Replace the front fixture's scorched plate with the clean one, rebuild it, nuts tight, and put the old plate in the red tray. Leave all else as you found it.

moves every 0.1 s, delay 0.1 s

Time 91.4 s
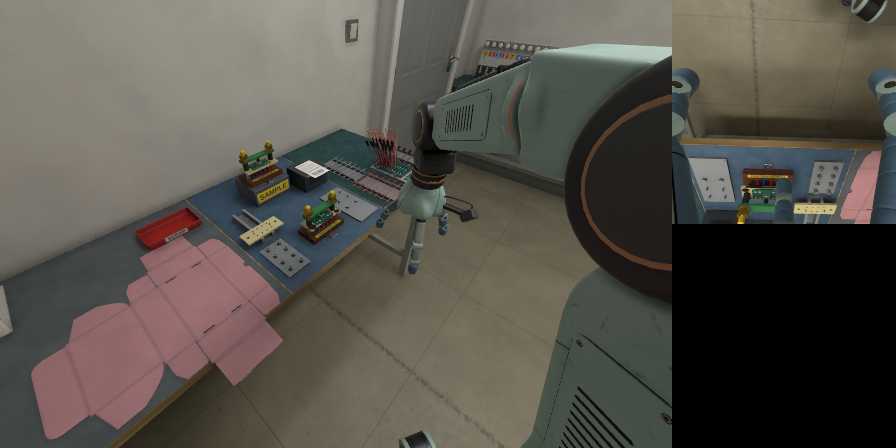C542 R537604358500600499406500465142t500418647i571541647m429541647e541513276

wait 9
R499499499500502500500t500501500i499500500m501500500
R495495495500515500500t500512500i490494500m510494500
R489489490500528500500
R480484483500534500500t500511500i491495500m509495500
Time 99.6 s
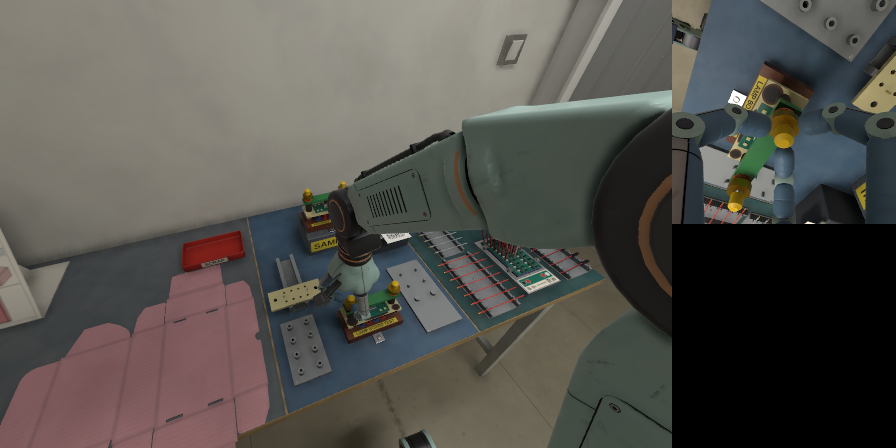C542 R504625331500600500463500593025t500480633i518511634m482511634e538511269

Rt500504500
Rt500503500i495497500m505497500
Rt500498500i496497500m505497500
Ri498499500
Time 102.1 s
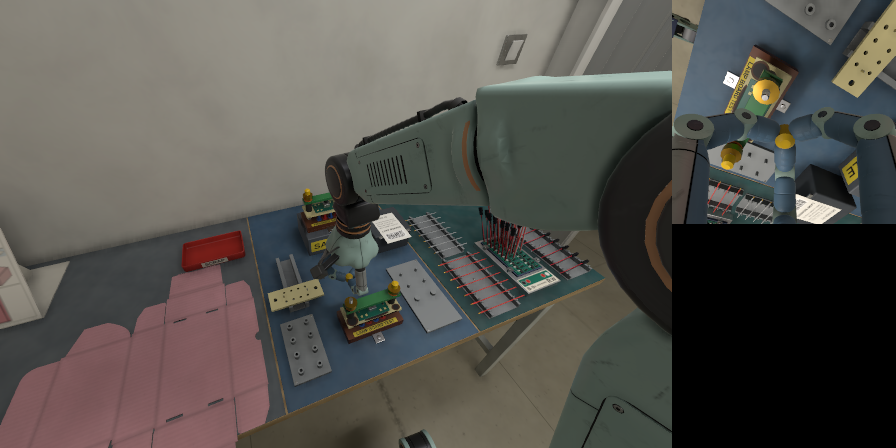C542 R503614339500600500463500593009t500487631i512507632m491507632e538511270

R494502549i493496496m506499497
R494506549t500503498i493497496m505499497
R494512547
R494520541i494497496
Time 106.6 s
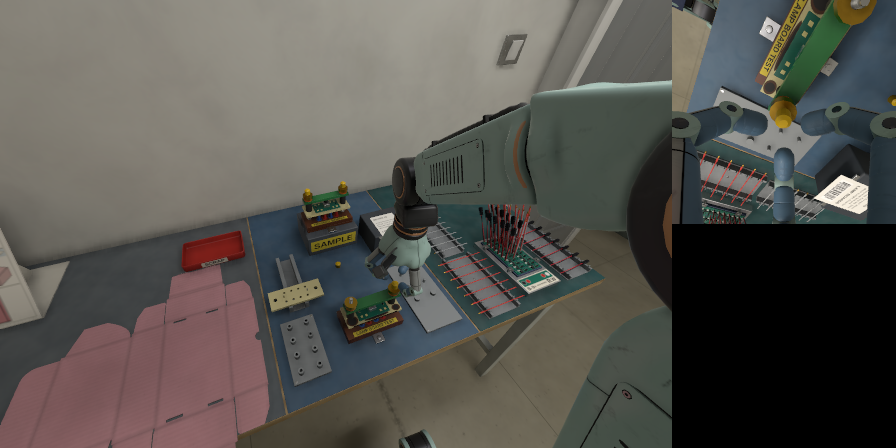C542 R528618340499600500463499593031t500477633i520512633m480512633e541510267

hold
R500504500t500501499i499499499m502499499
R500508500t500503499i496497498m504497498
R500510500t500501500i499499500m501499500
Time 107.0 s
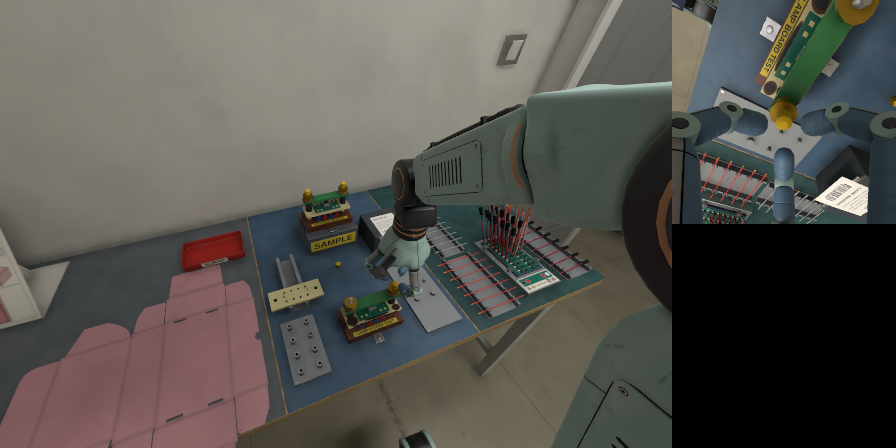C542 R528619340500600500463500593030t500477632i520512632m480512632e541510267

R500510500t500502499i497498499m503498499
R500509500t500502500i498499501m501499501
R500508500t500501500i498499500m502499500
R500506500t500502501i499500501m501500501
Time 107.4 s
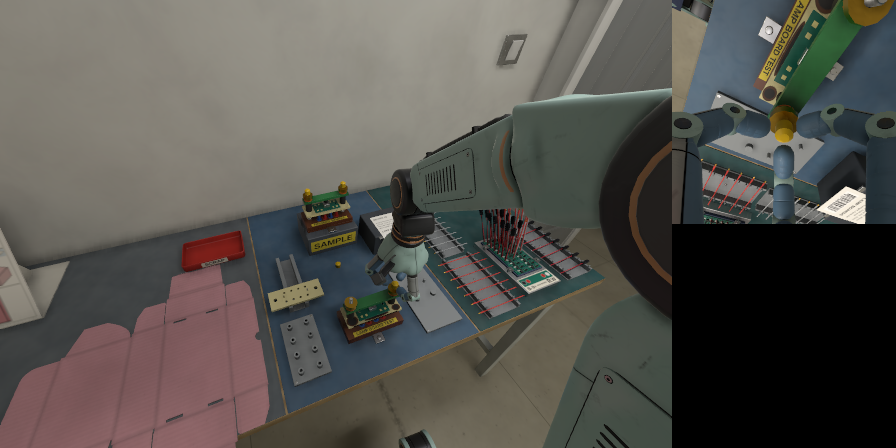C542 R528624340500600500463500593024t500480632i517510632m483510632e540511270

R500503500t500501500i498499499m502499499
Rt500499500i500500501m500500501
Rt500501500
hold
Rt500501500
Rt500505500i496497500m505497500
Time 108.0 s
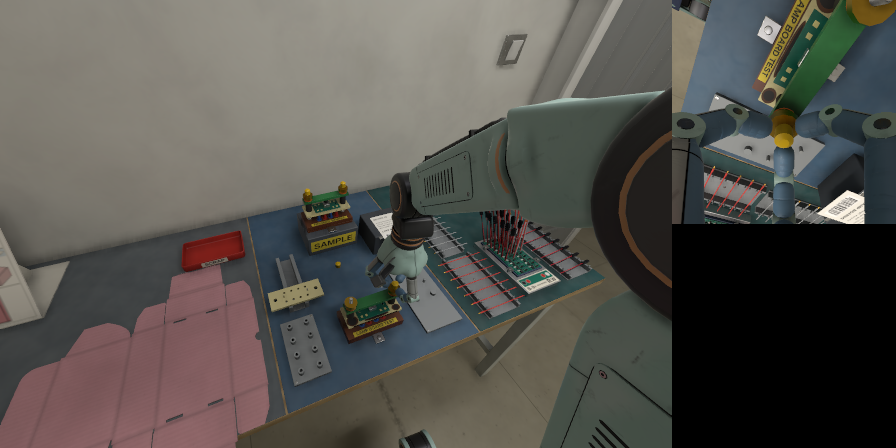C542 R528625340500600500463500593022t500481632i517509633m483510633e540511270

hold
Ri495497500
Rt500504500i495498499m505497499
Rt500499500i495498499m505497499
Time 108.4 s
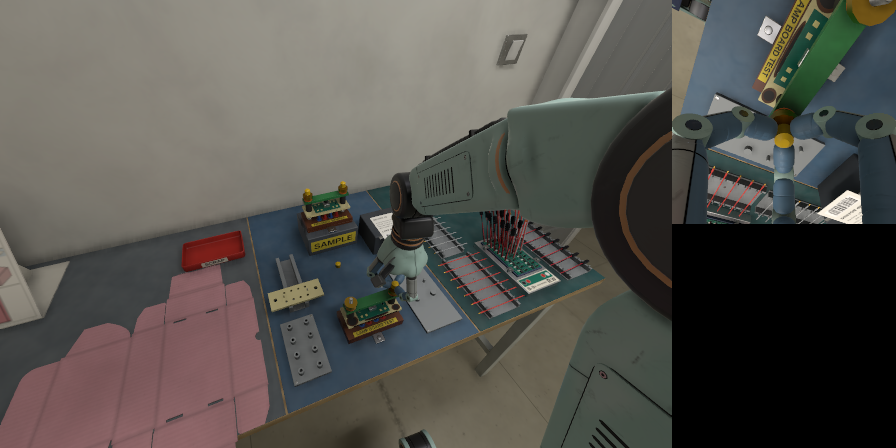C542 R528625340500600500463500593012t500486632i512507633m488507633e540511270

Rt500503498i495497496m506497496
Rt500510493i486492488m514492488
Rt500517487i478488479m522488478
Rt500517486i477487477m523487476
R500497500t500516487i478487478m522487477
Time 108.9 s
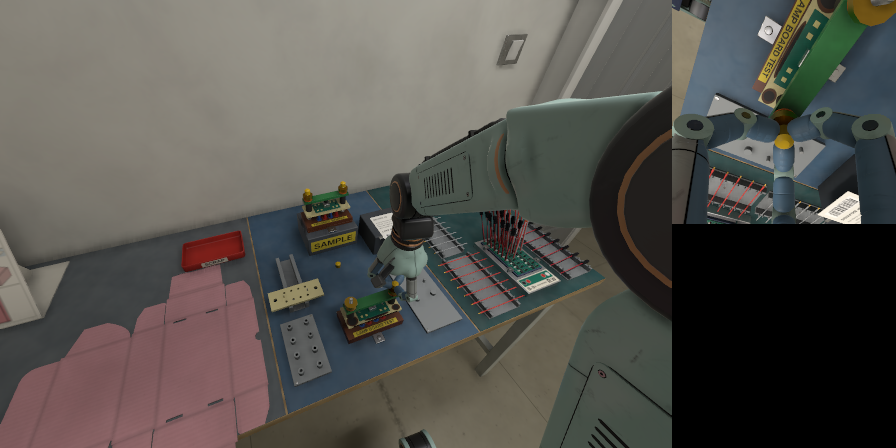C542 R528625340500600500463500593008t500487631i511506632m490506632e540511271

R500495501t500516488m522487478
R500493500
R500492500
R500495500i478488479m521490481
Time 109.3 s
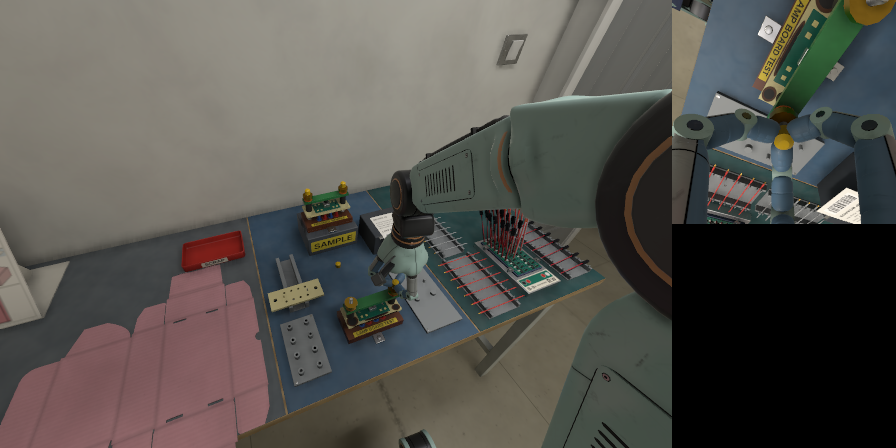C542 R528623340500600500463500593007t500488631i511505631m490503630e540511270

R500496501
R500496500
R500497499
R500498500i479487480m522491482
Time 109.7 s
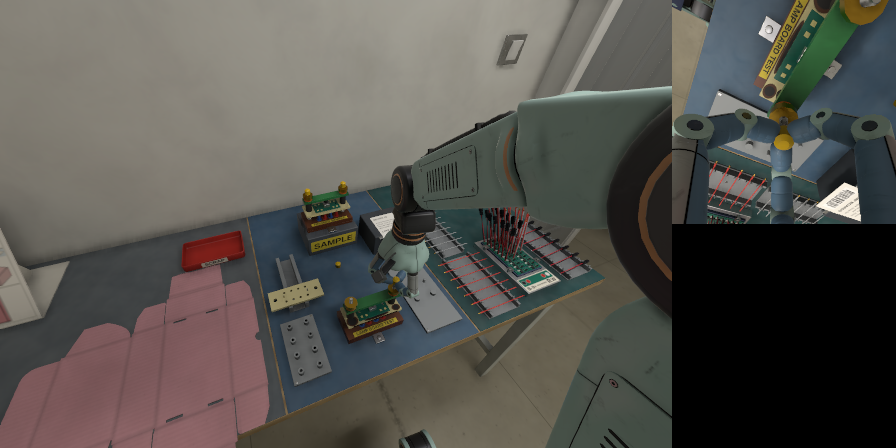C542 R528621340500600500463500593007t500488631i510506631m490503630e540511269

hold
hold
hold
R500492500t500512491i482489485m518494487
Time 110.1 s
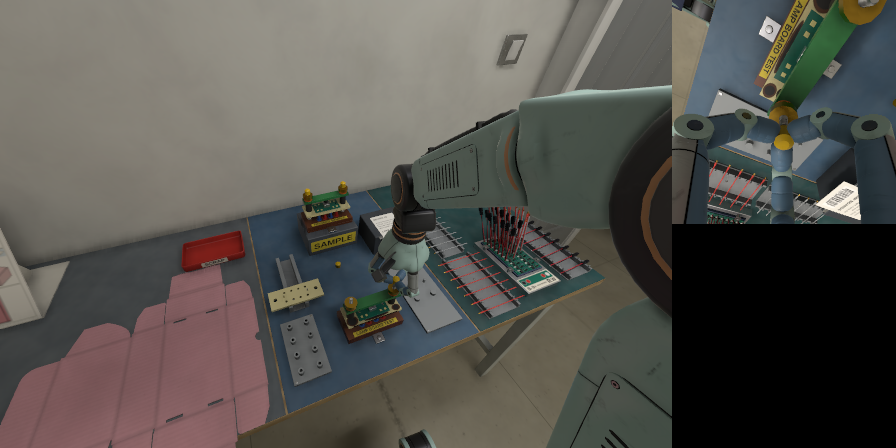C542 R528621340500600500463500593007t500488631i510506631m490504630e540511268

R499484501t500509494i487491490m514497492
R493483505t500507495i489492492m511498494
R485488512t500505496i491494493m509499495
R475494521t500504497i492495494m507498496
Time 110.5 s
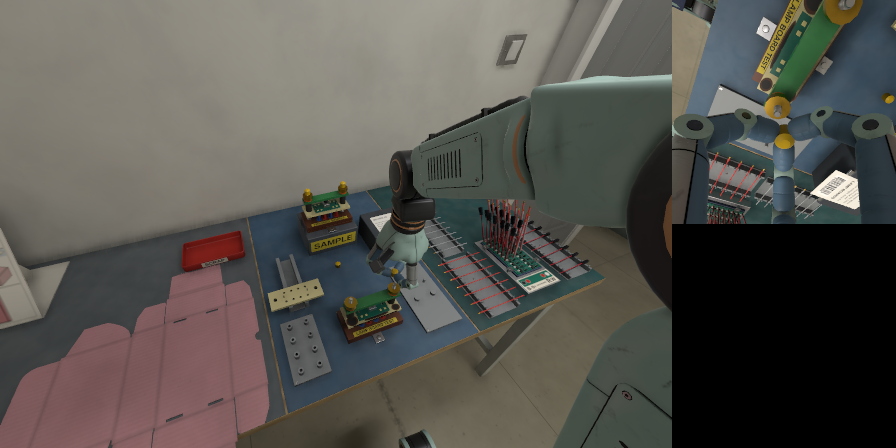C542 R526615342500600500463500593008t500487631i512505632m491505632e541510267

R467499528t500504498i492495495m506498497
R464505530t500503498i493496495m505498497
R466511527500500500500
R472522523t500503498i494497496m504499497
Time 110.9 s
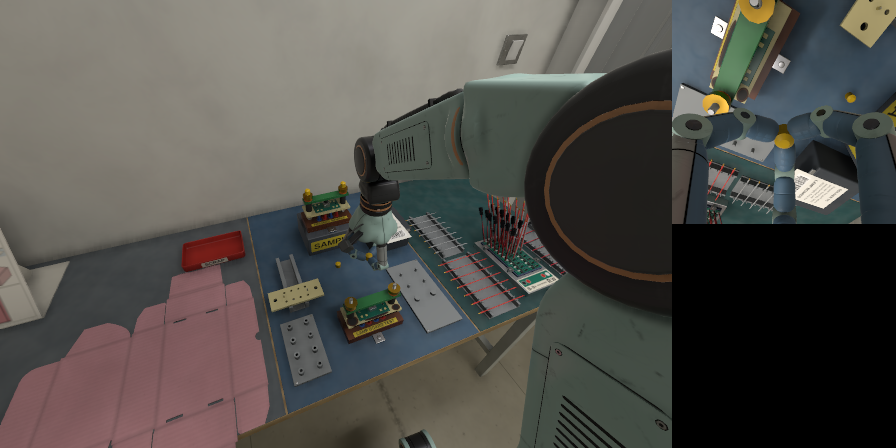C542 R512616353500600500463501593010t500486631i512505632m490506632e537514277

R478533518
R487541512i494498496
R493546506m504498498
R498546502t500503499
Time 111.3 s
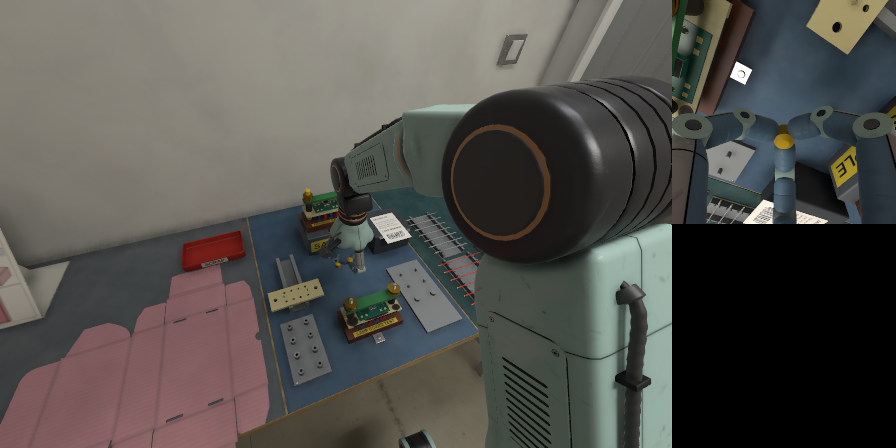C542 R504631360501600499463501593010t500486631i512505632m490507632e531521290

R499544500
R500536500i495497497
R500524500
R501514500
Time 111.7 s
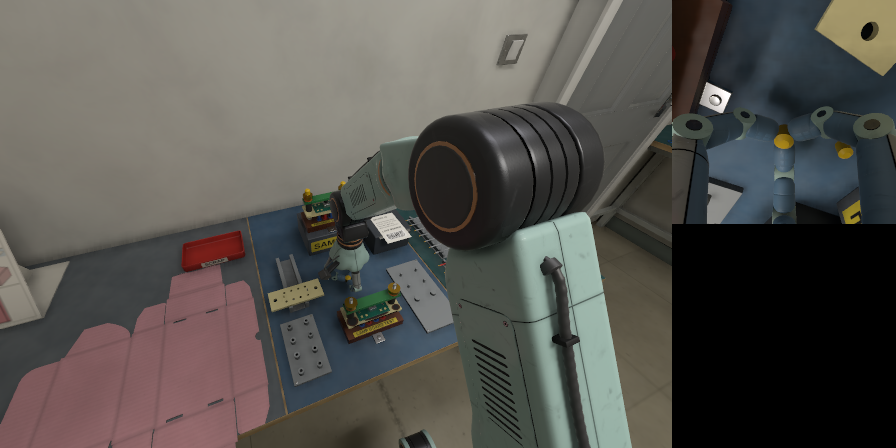C542 R504648360500600500463500593010t500486632i512506632m489506632e528527299

R501508499
R500504500
R500502500
R500501500
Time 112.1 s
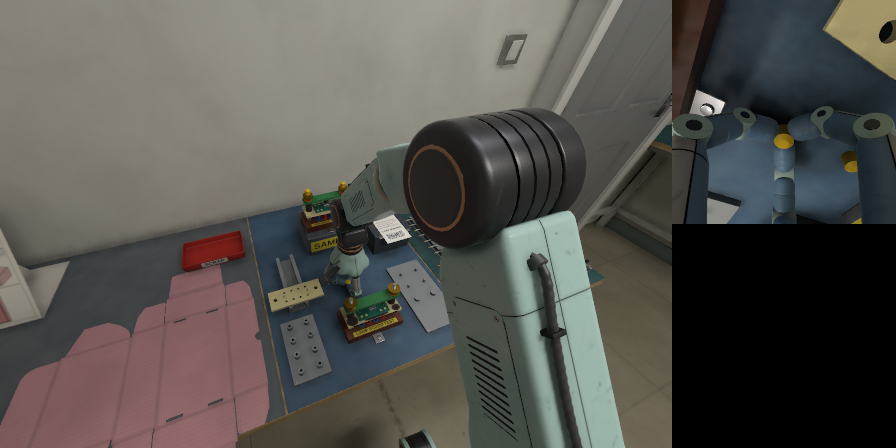C542 R504651360500600500463500593010t500486632i512506632m489506632e527529301

hold
hold
Rt500501499i497499499m502499499
R500499500t500500501i499500500m501500500
Rt500498500i502501500m498501500
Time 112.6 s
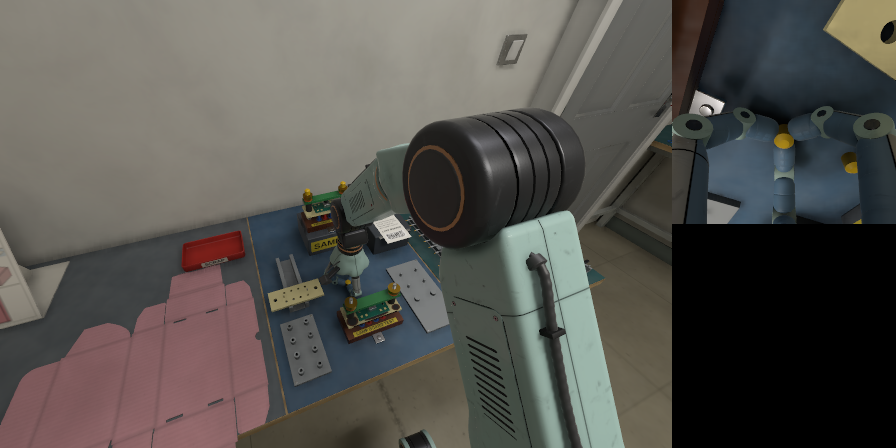C542 R504651360500600500463500593011t500486632i512506632m489506633e527529301

Rt500496500i504502500m496502500
Rt500490499i508505499m490506499
R500498500t500491500i508505500m491505500
R500488500t500494500i505504500
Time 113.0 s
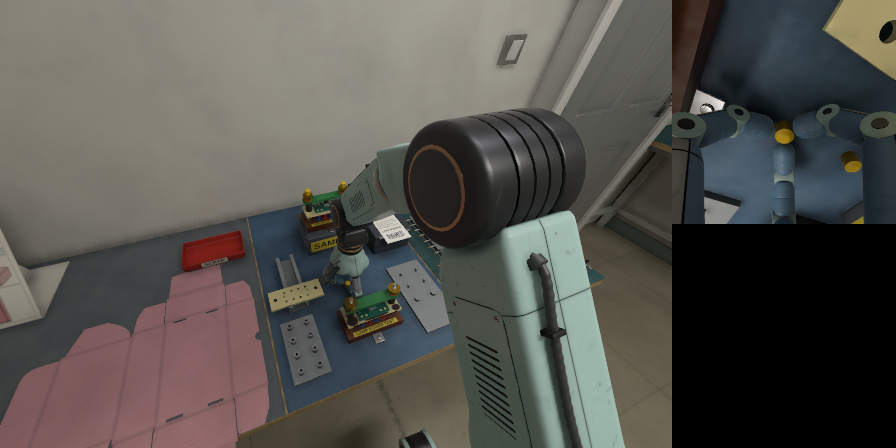C542 R504651360500600500463500593023t500480632i517509632m484510632e527529301

R500476500
R500464499m499500500
R501456498
R503452498
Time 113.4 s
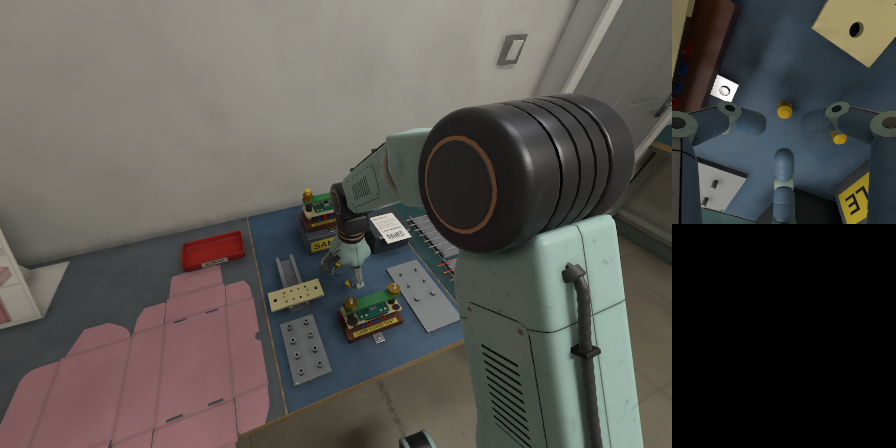C542 R504639360500600500463500593032t500476632i521512632m479512633e529525296

R505453496
R509457492
R512462490
R513475489
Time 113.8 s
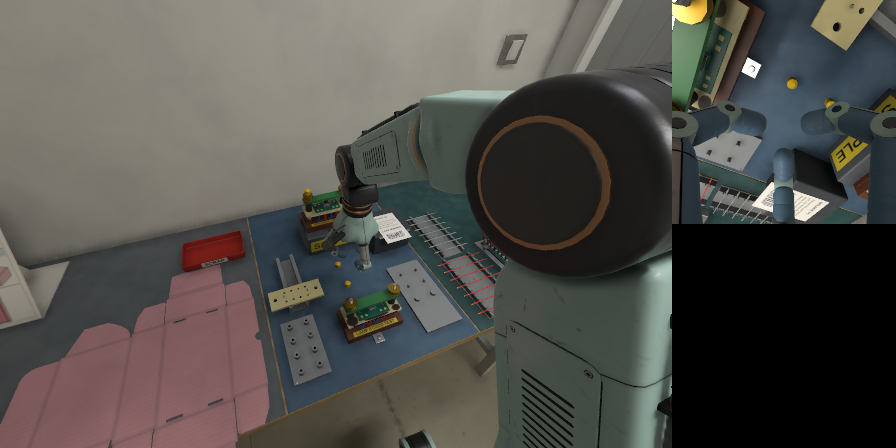C542 R507619358500600500464500593032t500476632i521512632m479512633e533518286

R512488490
R508496494
hold
R500500500
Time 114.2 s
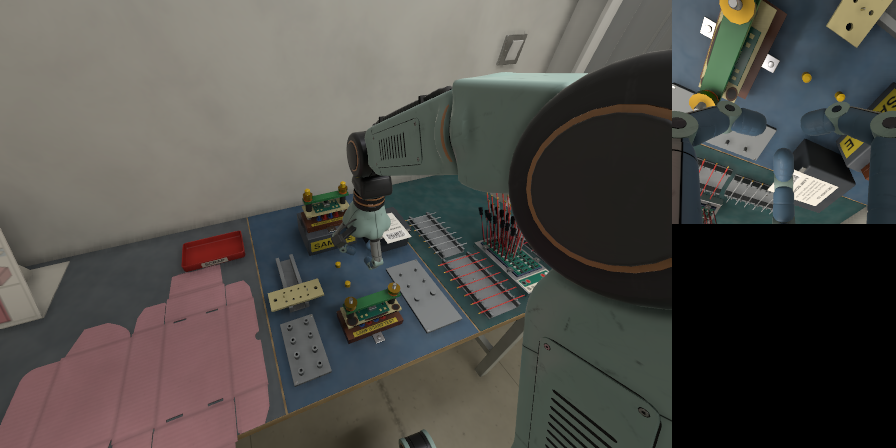C542 R511614354500600500464500593032t500476632i521512632m479512633e536515279

hold
Rt500500501
Rt500494506i506504506m494504506
Rt500478513i521513514m479512514
Rt500459515i536521515m464521515
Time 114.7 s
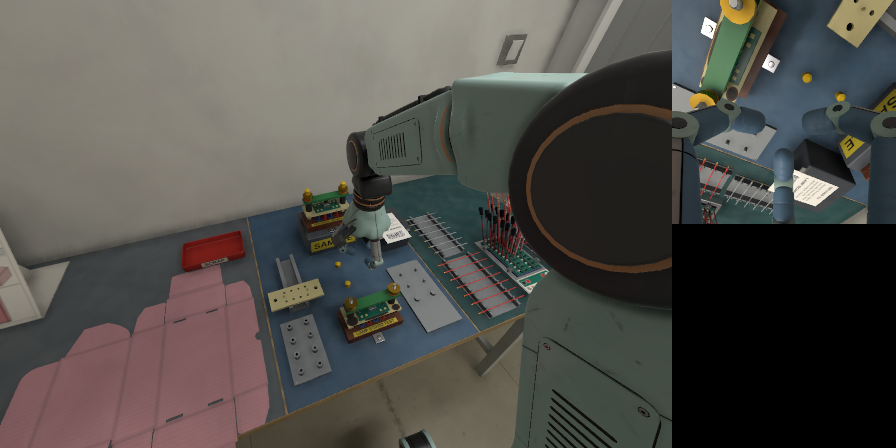C542 R511614354500600500463500593038t500473636i523513635m476513636e536515279

Rt500451509i543525509m458525509
Rt500464502i530517502m470517502
Rt500480498i518510498m482511498
Ri507504498m493504498
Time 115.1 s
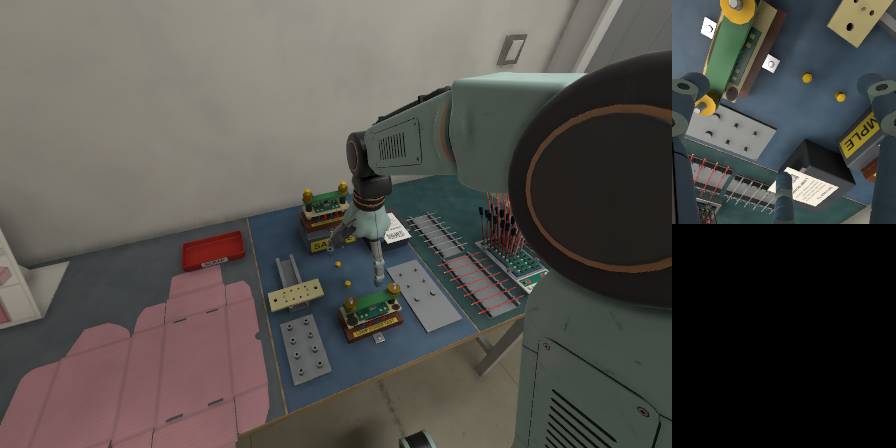C542 R511614354500600500463500593137t500423648i566538648m434538648e536515279

hold
R501500499500503500500t500505500i496498499m504498499
R505500496500517500500t500514500i490494500m510494500
R509500493500533500500
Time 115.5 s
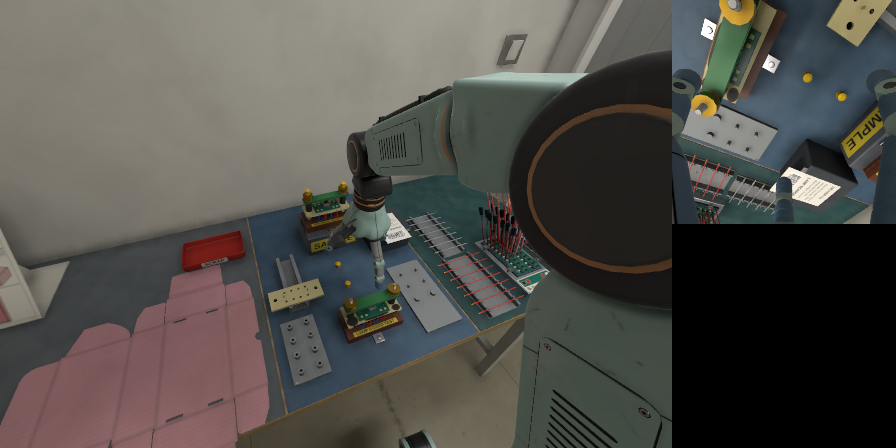C542 R511614354500600500468500595141t500421647i568539647m432539647e536515279

R512500491500545500500t500509499i491495499m509495499
R512500490500553500500t500505499i491495499m509495499
R512500490500555500500t500504500i491495500m509495500
R512500490500555501500t500505500i490494500m510494500
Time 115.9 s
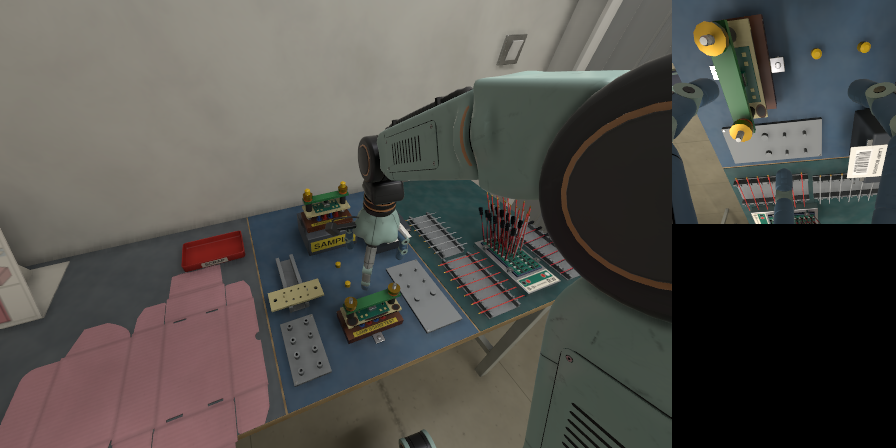C542 R516614350500600500537500593113t500434647i555532646m445532647e538513276

R512500490500555501500t500506500i489494500m511494500
R511500490500555500500t500508500i490494500m510494500
R511500490499555500500t500508500i490494500m510494500
R512500491499555500500t500508500i490494500m510494500
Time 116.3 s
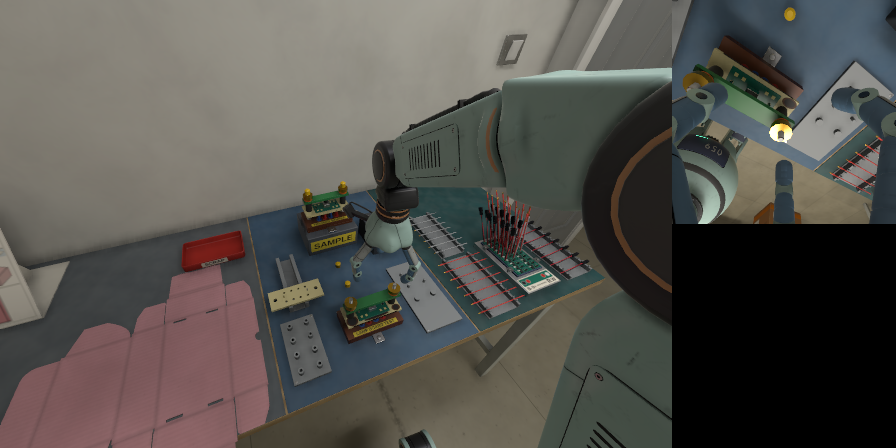C542 R521614346500600500593500536091t500442647i544525647m456526647e539511271

R512501491500556500500t500508500i490494500m510494500
R511503491500555500500t500508500i490494500m510494500
R510506491500556500500t500510500i490494500m510494500
R508509493500554500500t500512500i496497500m505497500
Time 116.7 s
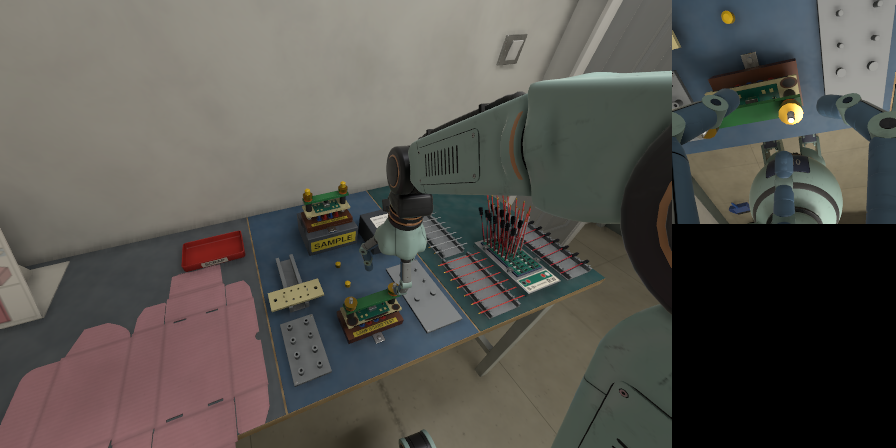C542 R526615342500600500594500465070t500450647i534520647m466520647e541510267

R504511497500545500500t500512500i496497500m505497500
R502513499500535500500t500512500i498499500m502499500
R501509500500520500500t500502499i494497499m506497499
Rt500504500i499500500m501500500
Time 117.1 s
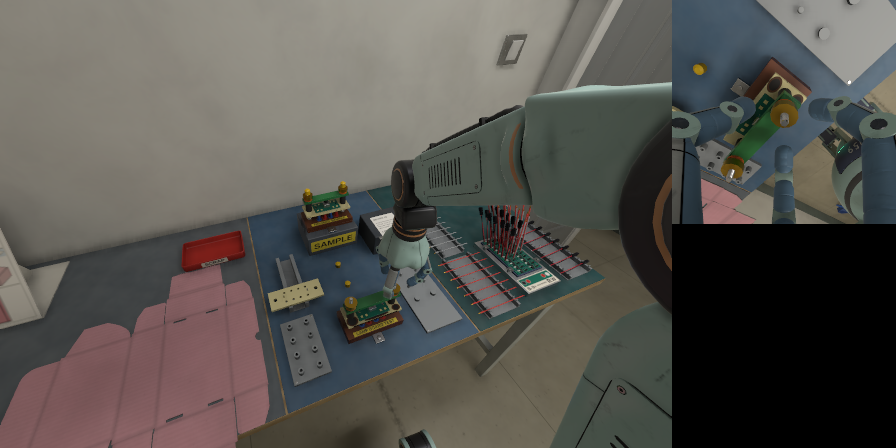C542 R528620340500600500548500412049t500466647i528516647m473516647e541510267

Rt500503499i496498499m503498499
Rt500507499i494496498m506496498
R500501500500500500500t500505500i496498500m504498500
R500504500500505500500m503498501
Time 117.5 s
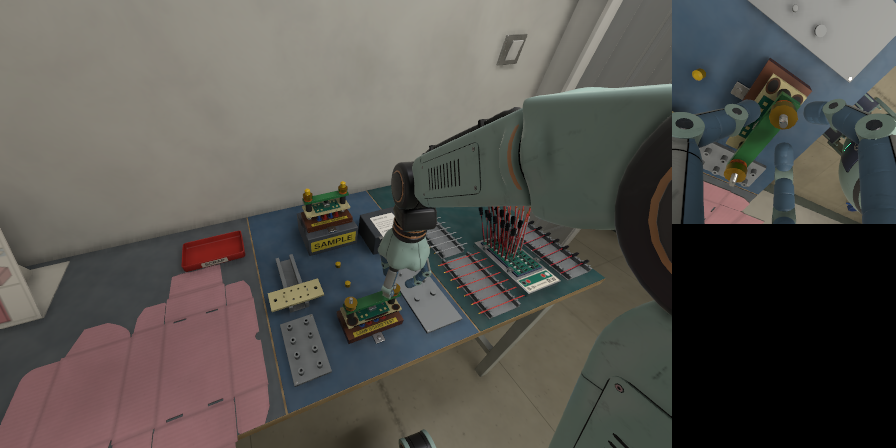C542 R528620340500600500545500411039t500470646i523513645m477513645e541510268

R500508500500509500500t500503501i498499501m502499501
R500509500500508500500t500504501i497498501m503498501
R500509500500505500500t500504500m504498500
R500507500500503500500t500505500i496498500m504498500
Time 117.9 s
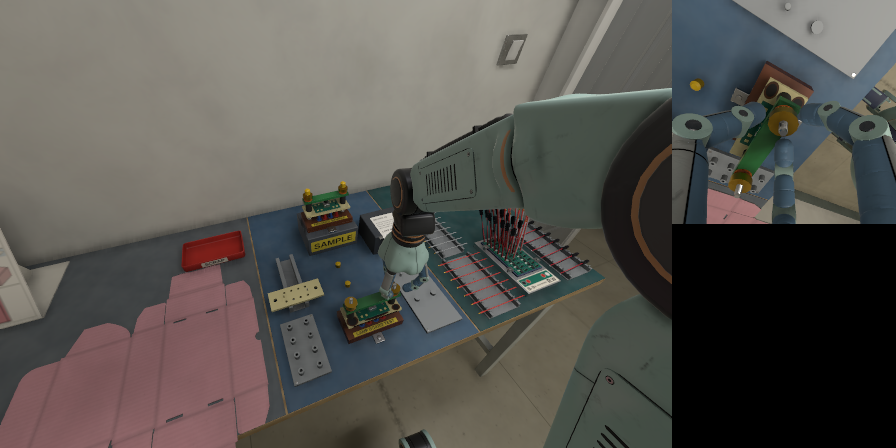C542 R528623340500600500536500407032t500474647i520512647m480511647e540511269

R500504500t500506500i495497500m505497500
R500502500500498500500m501500500
R500501500500496500500t500505500i496497500
R500501500500496500500t500503499i496498498m505497498
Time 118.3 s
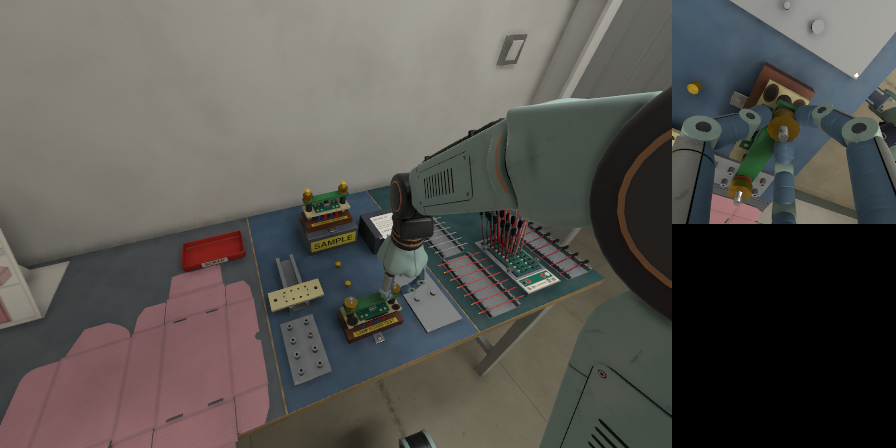C542 R528625340500600500536500407024t500479647i517510647m482510647e540511271

R500501500500496500500t500507497i491495495m512493495
R500500500500492500500t500511494i486492491m517490491
R500500500500487500500i486492492
R500500500500476500500t500509496i489493494m514494493
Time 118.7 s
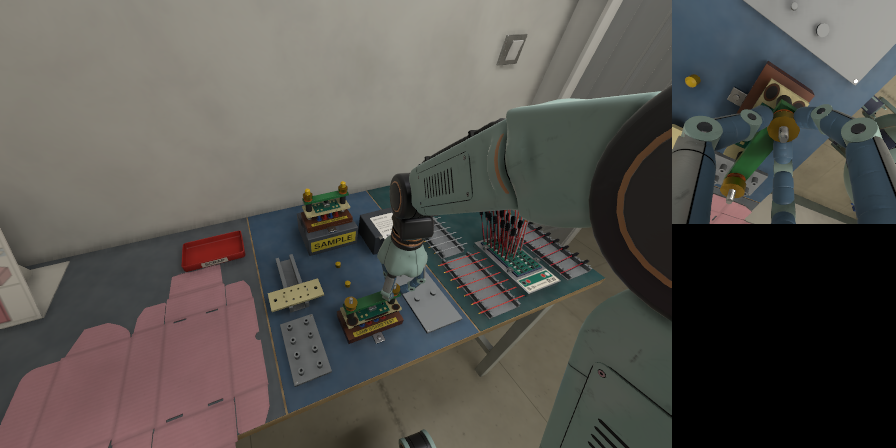C542 R528625340500600500545500411022t500481646i515510646m483509647e540511271

R500500500500464500500i490493495m514495494
R500500500500455500500i490492495m515496494
R500500500500447500500i490492494
R500500500500444499500t500510496i488491494m516495493
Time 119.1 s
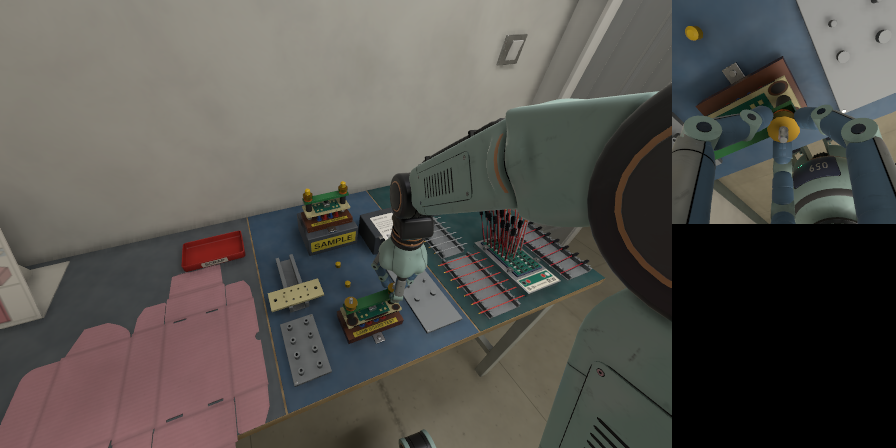C542 R528625340500600500586500450022t500481646i515510646m483508647e540511271

R500500500500445499500t500511495i486491492m517493492
R501500500500443500500t500512494i485490491m519492490
R501500500500444500500m518492491
R500500500500445500500i484491491m518493491
